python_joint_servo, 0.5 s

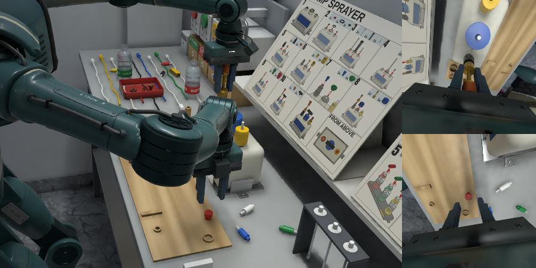R joints 80 45 -99 99 -100 76 145, 457 -210 68, 0 -1 -100, 100 2 0, 40. L joints 93 7 -93 54 94 -90 140, 578 42 208, 0 1 -100, -100 -6 0, 25. Torso joints 410. Base. Camera 119 -933 689, 33 80 -50, 94 -35 7
right.servo_j([1.396, 0.791, -1.731, 1.730, -1.745, 1.322, 2.527])
right.gripper.move(0.040)
left.servo_j([1.632, 0.122, -1.630, 0.946, 1.647, -1.571, 2.449])
left.gripper.move(0.025)
torso.move(0.410)
base.move(0.000, 0.000, 0.000)

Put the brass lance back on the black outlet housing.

right.servo_j([1.396, 0.790, -1.731, 1.727, -1.744, 1.322, 2.525])
left.servo_j([1.614, 0.121, -1.634, 0.944, 1.636, -1.556, 2.447])
left.gripper.move(0.015)
